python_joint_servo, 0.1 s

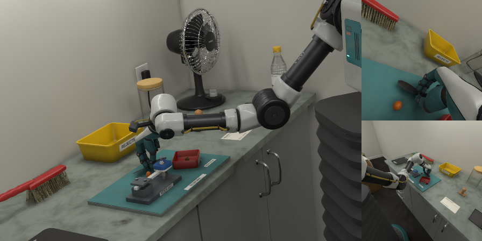R joints 34 10 61 -23 -76 60, 577 -412 33, 0 0 -100, 47 -89 0, 9, tips 15 36 124, 23 59 125, 7 60 125, -10 40 62, -21 39 56. Torso joints 456. Base. Camera 709 1344 742, -13 -94 -31, -97 18 -14
arm.servo_j([0.600, 0.179, 1.067, -0.405, -1.329, 1.039])
arm.gripper.move(0.009)
arm.move_thumb(0.015, 0.036, 0.124)
arm.move_index(0.023, 0.059, 0.125)
arm.move_middle(0.007, 0.060, 0.125)
arm.move_ring(-0.010, 0.040, 0.062)
arm.move_little(-0.021, 0.039, 0.056)
torso.move(0.456)
base.move(0.000, 0.000, 0.000)

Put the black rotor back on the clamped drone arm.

arm.servo_j([0.588, 0.192, 1.129, -0.368, -1.345, 0.982])
arm.gripper.move(0.000)
arm.move_thumb(0.016, 0.043, 0.122)
arm.move_index(0.023, 0.056, 0.124)
arm.move_middle(0.006, 0.054, 0.123)
arm.move_ring(-0.010, 0.040, 0.059)
arm.move_little(-0.020, 0.039, 0.054)
